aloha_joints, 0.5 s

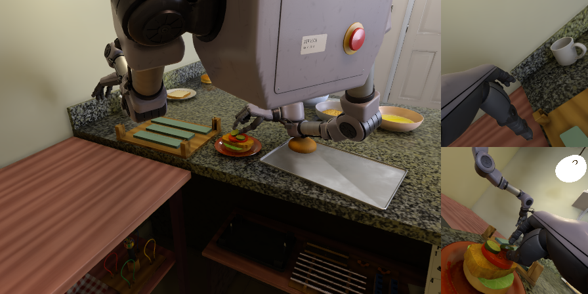R joints -3 22 71 -64 71 70, 432 -208 74, 33 67 -67, 30 60 74, 5, tips 15 32 125, 22 61 126, 5 44 74, -11 40 66, -27 37 60. L joints 43 -9 64 145 65 -147, 734 152 163, 18 14 -97, -87 -45 -22, 96, tips 15 12 123, 26 -105 124, 5 -106 125, -16 -106 122, -40 -102 103. Torso joints 613. Base. Camera -383 378 530, 75 -47 -47, -53 -85 -1
[0.749, -0.151, 1.116, 2.538, 1.139, -2.571, 1.00, 0.015, 0.012, 0.123, 0.026, -0.105, 0.124, 0.005, -0.106, 0.125, -0.016, -0.106, 0.122, -0.040, -0.102, 0.103, -0.051, 0.386, 1.232, -1.126, 1.236, 1.219, 0.05, 0.015, 0.032, 0.125, 0.022, 0.061, 0.126, 0.005, 0.044, 0.074, -0.011, 0.040, 0.066, -0.027, 0.037, 0.060, 0.613, 0.000, 0.000, 0.000]

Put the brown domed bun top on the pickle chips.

[0.749, -0.151, 1.116, 2.538, 1.139, -2.571, 1.00, 0.015, 0.012, 0.123, 0.026, -0.105, 0.124, 0.005, -0.106, 0.125, -0.016, -0.106, 0.122, -0.040, -0.102, 0.103, -0.041, 0.416, 1.207, -1.097, 1.255, 1.210, 0.06, 0.015, 0.032, 0.125, 0.021, 0.061, 0.126, 0.005, 0.044, 0.074, -0.011, 0.040, 0.066, -0.027, 0.037, 0.060, 0.613, 0.000, 0.000, 0.000]
